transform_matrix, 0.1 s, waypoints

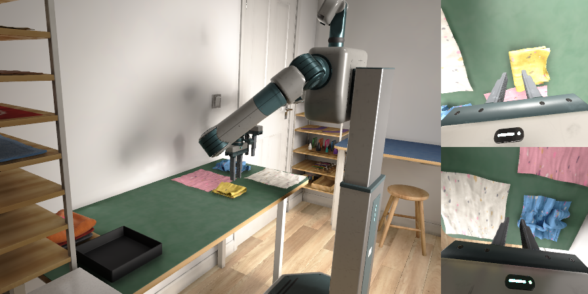R 545 -152 898, 0 0 -100, 100 1 0, 30. L 450 124 849, 0 0 -100, -1 100 0, 41. Base. Camera -464 1469 1396, 58 -78 -24, -80 -61 2
right matrix: -0.009 1.000 0.003 0.545 1.000 0.009 -0.003 -0.152 -0.003 0.003 -1.000 0.898; gripper: 0.030
left matrix: -1.000 -0.009 -0.003 0.450 -0.009 1.000 0.005 0.124 0.003 0.005 -1.000 0.849; gripper: 0.041
base: 0.000 0.000 0.000

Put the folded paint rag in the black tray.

left matrix: -1.000 -0.009 0.000 0.454 -0.009 0.997 0.073 0.127 -0.001 0.073 -0.997 0.814; gripper: 0.038
base: 0.000 -0.001 0.000
